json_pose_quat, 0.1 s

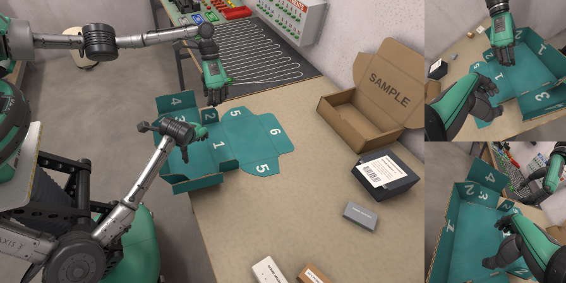R 484 -19 63, 0 -1 -100, 52 85 -1, 80, tips 15 -1 124, 21 94 125, 4 95 125, -12 95 122, -27 96 107. L 592 130 124, -10 17 -98, -6 98 18, 30, tips 15 -24 124, 21 -69 125, 4 -69 125, -12 -70 121, -28 -72 109. Base. Camera 419 -531 693, 17 62 -76, 95 -30 -4
{"right": {"position": [0.484, -0.019, 0.063], "rotation": [0.001, -0.270, -0.963, 0.004], "gripper": 0.080, "thumb": [0.015, -0.001, 0.124], "index": [0.021, 0.094, 0.125], "middle": [0.004, 0.095, 0.125], "ring": [-0.012, 0.095, 0.122], "little": [-0.027, 0.096, 0.107]}, "left": {"position": [0.592, 0.130, 0.124], "rotation": [0.047, 0.036, -0.994, -0.088], "gripper": 0.030, "thumb": [0.015, -0.024, 0.124], "index": [0.021, -0.069, 0.125], "middle": [0.004, -0.069, 0.125], "ring": [-0.012, -0.070, 0.121], "little": [-0.028, -0.072, 0.109]}, "base": [0.000, 0.000, 0.000]}

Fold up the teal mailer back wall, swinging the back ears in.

{"right": {"position": [0.484, -0.017, 0.040], "rotation": [-0.001, -0.271, -0.963, 0.003], "gripper": 0.079, "middle": [0.004, 0.094, 0.125], "little": [-0.028, 0.097, 0.106]}, "left": {"position": [0.595, 0.129, 0.108], "rotation": [0.050, 0.038, -0.994, -0.088], "thumb": [0.014, -0.024, 0.124], "index": [0.021, -0.068, 0.125], "middle": [0.004, -0.070, 0.125]}}
